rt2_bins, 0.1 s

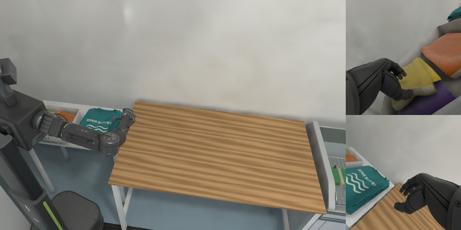R 473 -323 329, 10 24 -97, 85 48 21, 27, tips 13 19 105, 18 59 106, 3 59 105, -10 59 102, -23 61 92. L 304 369 80, 36 12 -93, -88 -30 -38, 36, tips 13 -15 104, 18 -63 106, 3 -63 105, -11 -64 102, -23 -65 91. Base. Camera -519 -1106 1651, 63 29 -72, 44 -90 3

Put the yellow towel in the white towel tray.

0 128 128 128 128 128 128 170 128 128 128 128 128 128 128 128 128 128 128 128 128 128 128 127 128 131 128 129 128 140 128 128 128 128 128 128 128 128 128 128 128 128 128 128 128 128 128 128
